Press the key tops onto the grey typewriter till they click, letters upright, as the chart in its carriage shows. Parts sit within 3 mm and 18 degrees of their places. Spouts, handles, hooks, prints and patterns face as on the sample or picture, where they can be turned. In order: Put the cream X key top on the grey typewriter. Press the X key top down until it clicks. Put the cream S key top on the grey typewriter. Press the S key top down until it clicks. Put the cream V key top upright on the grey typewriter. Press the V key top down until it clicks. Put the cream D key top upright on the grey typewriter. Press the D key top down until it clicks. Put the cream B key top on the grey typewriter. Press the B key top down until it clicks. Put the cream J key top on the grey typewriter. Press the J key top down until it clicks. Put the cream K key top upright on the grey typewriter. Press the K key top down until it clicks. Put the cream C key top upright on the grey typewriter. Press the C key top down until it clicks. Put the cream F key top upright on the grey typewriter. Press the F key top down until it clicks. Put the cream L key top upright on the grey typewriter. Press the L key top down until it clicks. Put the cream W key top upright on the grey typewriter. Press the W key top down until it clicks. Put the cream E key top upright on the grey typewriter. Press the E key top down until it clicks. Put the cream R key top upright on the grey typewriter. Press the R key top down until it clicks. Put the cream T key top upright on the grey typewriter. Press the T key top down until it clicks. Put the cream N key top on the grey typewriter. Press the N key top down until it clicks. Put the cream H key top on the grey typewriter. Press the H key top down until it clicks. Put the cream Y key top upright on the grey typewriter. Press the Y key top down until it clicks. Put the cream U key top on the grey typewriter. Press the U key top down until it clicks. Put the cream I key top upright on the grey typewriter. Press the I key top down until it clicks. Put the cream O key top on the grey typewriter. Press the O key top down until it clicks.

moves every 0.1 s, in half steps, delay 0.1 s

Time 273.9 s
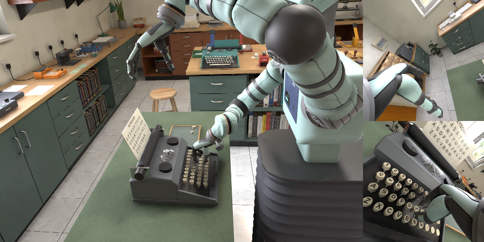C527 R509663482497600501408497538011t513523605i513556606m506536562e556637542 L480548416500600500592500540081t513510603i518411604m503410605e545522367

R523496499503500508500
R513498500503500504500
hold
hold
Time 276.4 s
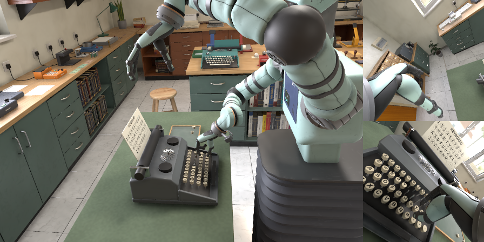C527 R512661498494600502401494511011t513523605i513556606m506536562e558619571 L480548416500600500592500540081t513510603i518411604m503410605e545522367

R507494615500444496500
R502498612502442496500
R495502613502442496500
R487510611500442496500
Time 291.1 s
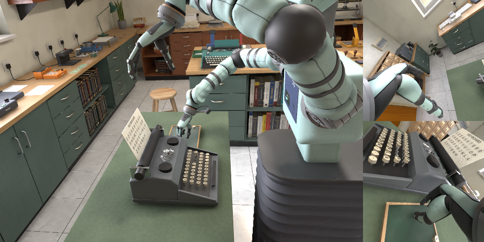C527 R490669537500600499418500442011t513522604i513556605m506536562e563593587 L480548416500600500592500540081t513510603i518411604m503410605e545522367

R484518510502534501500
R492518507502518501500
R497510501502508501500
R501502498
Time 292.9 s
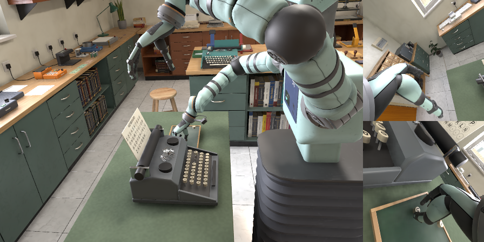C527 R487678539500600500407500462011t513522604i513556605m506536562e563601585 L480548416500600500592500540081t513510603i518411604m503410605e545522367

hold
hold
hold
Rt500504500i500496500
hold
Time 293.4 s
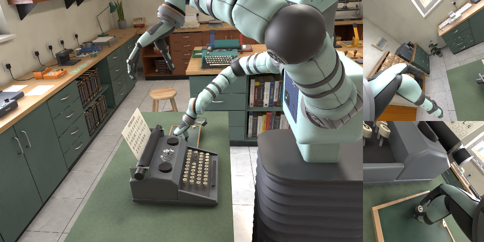C527 R487679539500600500407500462010t513523604i513556605m506536562e563602585 L480548416500600500592500540081t513510603i518411604m503410605e545522367

Rt500504500
Rt499504500i500496500
Ri500496500
Rt500504500
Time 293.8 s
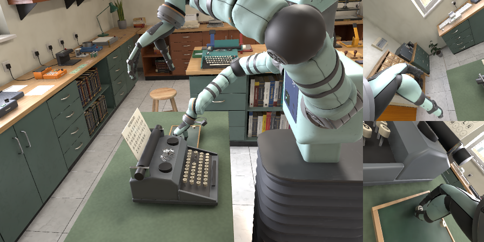C527 R487679539500600500407500462004t512527604i513552605m506536562e563602585 L480548416500600500592500540081t513510603i518411604m503410605e545522367

Rt501502499
Rt501504499i501497499m500500498
Rt501506498i501494498m500500497
hold
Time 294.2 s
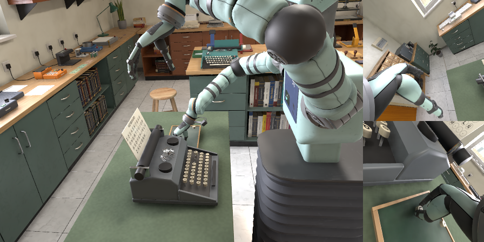C527 R487679539500600500407500462003t513528604i513551605m506536561e563602585 L480548416500600500592500540081t513510603i518411604m503410605e545522367

Rm500500497
hold
Rm500500498
R503488499m500500498
R503468499
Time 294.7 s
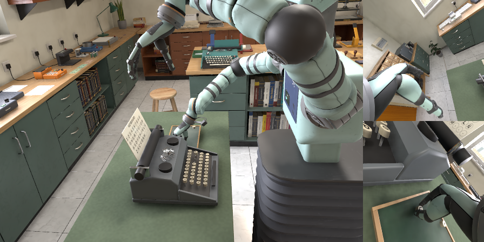C527 R487679539500600500407500462003t513528604i513551605m506536558e563602585 L480548416500600500592500540081t513510603i518411604m503410605e545522367

R515448488499496502500
R541434470496490503500
R560428450495484504500
R571432433495480504500
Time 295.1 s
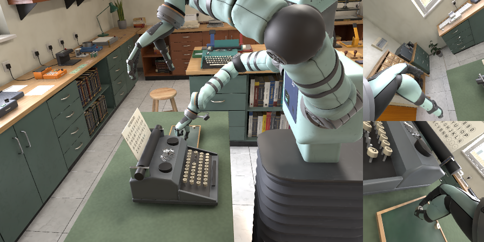C527 R490669536499600499409498459003t513528604i513551605m506537556e565596588 L480548416500600500592500540081t513510603i518411604m503410605e545522367

R563446415495478504500
R539466396495478506500
R516482384495478506500
R502492379495478506500
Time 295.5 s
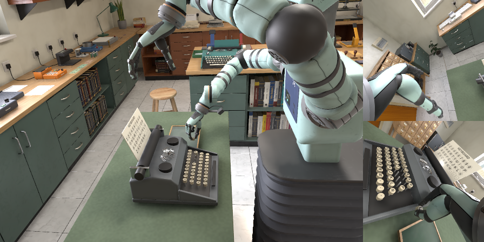C527 R503658514494600495418492444003t513528604i513551605m506537556e564597587 L480548416500600500592500540081t513510603i518411604m503410605e545522367

R499498386496480507500
R499500402497484505500e450534449
R501506428497488505500e463526458
R504514459498492504500
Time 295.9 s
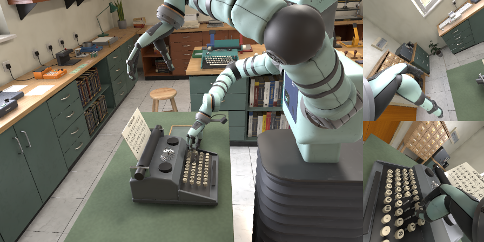C527 R502658491491599492426487433003t513528604i513551605m506537556e553606576 L480548416500600500592500540081t513510603i518411604m503410605e545522367

R503514481
R501506494
hold
hold
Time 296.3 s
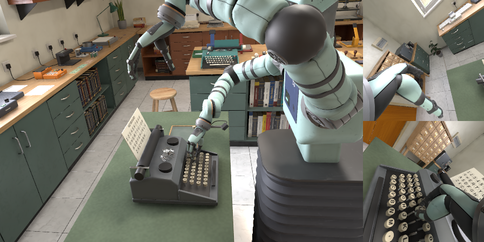C527 R502661487490599491428486432003t513528604i513551605m506537556e552608574 L480548416500600500592500540081t513510603i518411604m503410605e545522367

hold
R504506500
R504514500500498500500
R504514500
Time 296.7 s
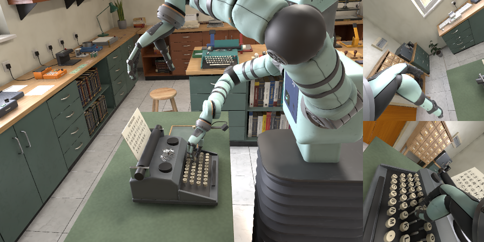C527 R502662487490599491429486431003t513528604i513551605m506537556e553609574 L480548416500600500592500540081t513510603i518411604m503410605e545522367

R503510499
hold
R502500501
hold
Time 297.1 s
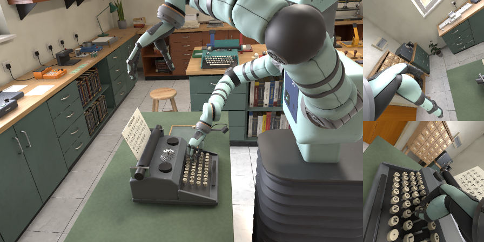C527 R502664487490599491429486431003t513528604i513551605m506537556e553610574 L480548416500600500592500540081t513510603i518411604m503410605e545522367

hold
hold
hold
hold
hold
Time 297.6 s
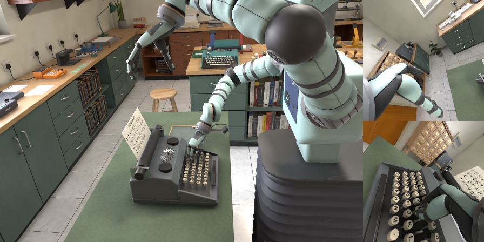C527 R502664487490599491429486431003t513528604i513551605m506537556e553610574 L480548416500600500592500540081t513510603i518411604m503410605e545522367

hold
Rt500503499i500497499
Rt499500500i500499500
Rt500499500i500501500
Rt500498500i500502500
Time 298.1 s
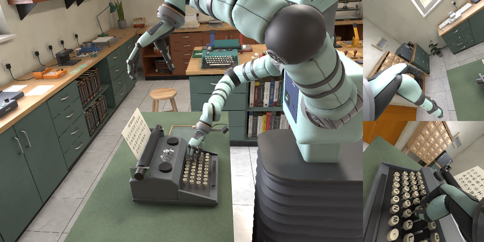C527 R502664487490599491429486431004t513528604i513552605m506537556e553610574 L480548416500600500592500540081t513510603i518411604m503410605e545522367

R502498501t500498500i500502500
Rt500497500i500503500
hold
Rt500498500m500500502
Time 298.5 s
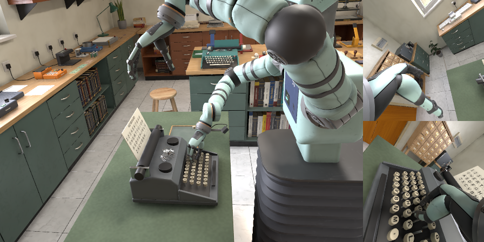C527 R502664487490599491429486431009t513524604i513555605m506536556e553610574 L480548416500600500592500540081t513510603i518411604m503410605e545522367

hold
Rt500499500
R504488502m500500502
R503474506501500498500
R505474512505500496500m500500502
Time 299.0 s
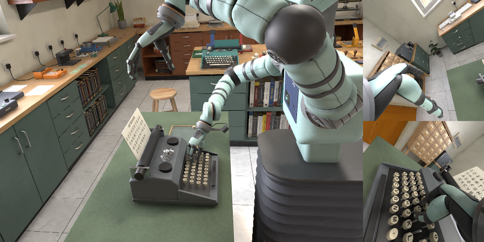C527 R502662488491599491429487431010t513523604i513556605m506536559e553608574 L480548416500600500592500540081t513510603i518411604m503410605e545522367

R510486519506500492500m500500502
R510494519505500494500
R506498510504500497500m499500502
hold
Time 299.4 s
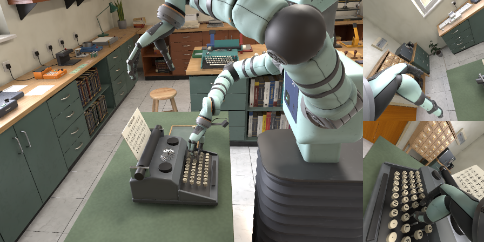C527 R504661492494600495428492431010t513523604i513556605m506536561e553604576 L480548416500600500592500540081t513510603i518411604m503410605e545522367

hold
hold
R505504496
R509510491
R507516495
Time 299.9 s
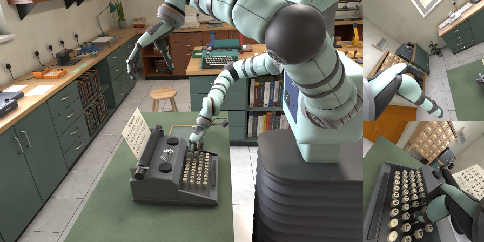C527 R504662491495600495428493431010t513523604i513556605m505536562e553606576 L480548416500600500592500540081t513510603i518411604m503410605e545522367

R504518497
R503518499
R504520502
R504522502i500501500
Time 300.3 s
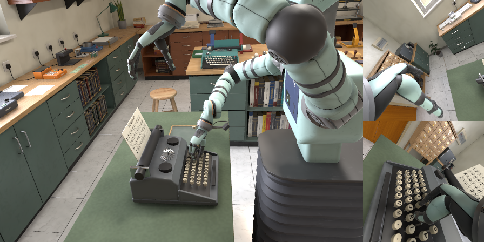C527 R505663490493600494428491431010t513523604i513555605m505536562e553607575 L480548416500600500592500540081t513510603i518411604m503410605e545522367

hold
Ri500502501
hold
R505516503
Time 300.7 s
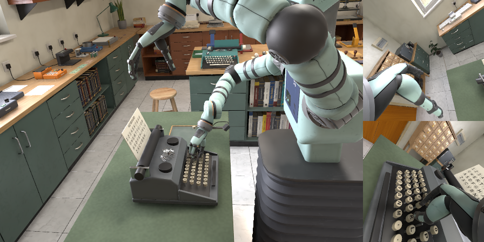C527 R504664490493600494428490431010t513523604i513555604m505536562e553608575 L480548416500600500592500540081t513510603i518411604m503410605e545522367

R504502505i500503502
R504484509505498496500i500503502
R504470536
R504464570501496498500i500499500
